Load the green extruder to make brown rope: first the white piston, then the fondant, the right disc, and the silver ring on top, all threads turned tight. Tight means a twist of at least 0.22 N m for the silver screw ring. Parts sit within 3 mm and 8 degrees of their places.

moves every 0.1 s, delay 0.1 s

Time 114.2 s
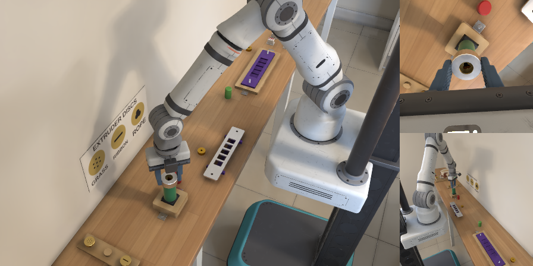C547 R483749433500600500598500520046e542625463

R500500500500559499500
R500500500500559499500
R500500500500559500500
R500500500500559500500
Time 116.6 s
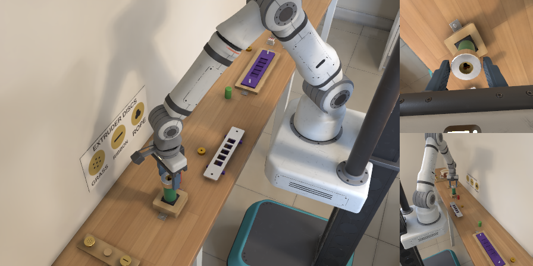C547 R483749433500600500431500572054e542625463

R500500500500445501500
R500500500500442500500
R500500500500441500500
R500500500500441500500
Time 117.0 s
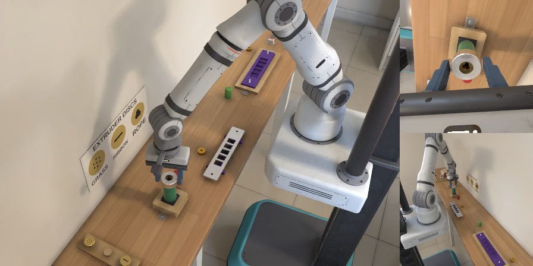C547 R483749433500600500400500503054e542625463

R501500500500441500500
R500500500500441500500
R500500500500441501500
R500499500500441501500
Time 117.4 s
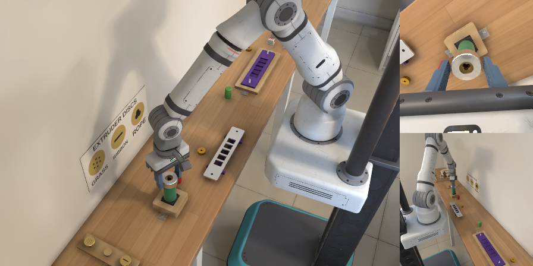C547 R483749433500600500431500428054e542625463

R500499500500441500500
R500500500500441500500
R500500500500441500500
R500500500500440500500
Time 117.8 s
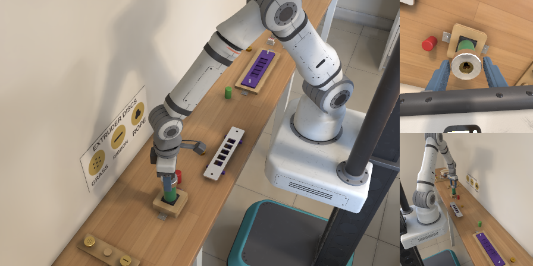C547 R483749433500600500507500400054e542625463

R500500500500440500500
R500500500500441501500
R500499500500441501500
R501499500500441501500
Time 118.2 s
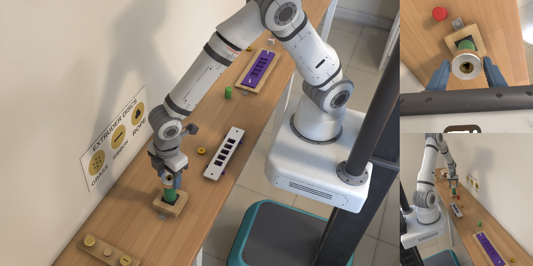C547 R483749433500600500579500439054e542625463

R500500500500441500500
R500500500500441500500
R500500500500442501500
R500500500500447501500
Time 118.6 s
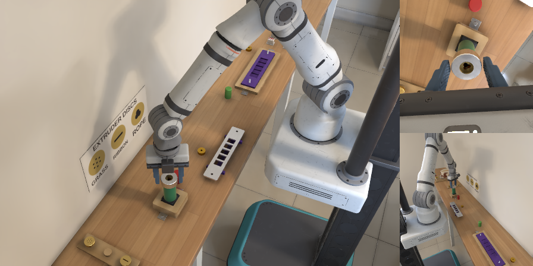C547 R483749433501600500600499508054e542625463

R500500500500456501481
R500500500500474500500
R500500500500490500500
hold
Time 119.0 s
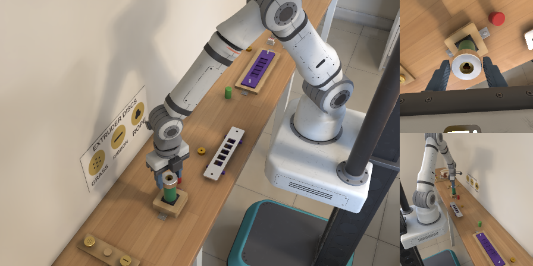C547 R483749433500600500576500565049e542625463

hold
hold
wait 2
R500500500500517500500
R500500500500534500500
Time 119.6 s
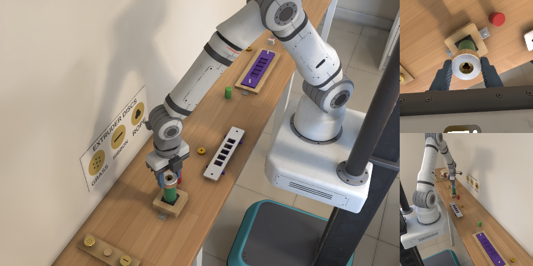C547 R483749433500600500577500564045e542625463

R500500500500548500500
R500500500500554499500
R500500500500558499500
R500500500500559499500
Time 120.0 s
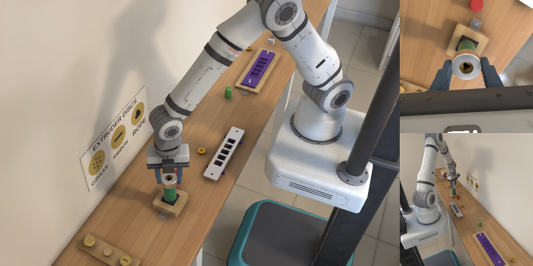C547 R483749433500600500600500500045e542625463

R501500500500559499500
R501500500500559499500
R501500500500559499500
R501500500499559499500
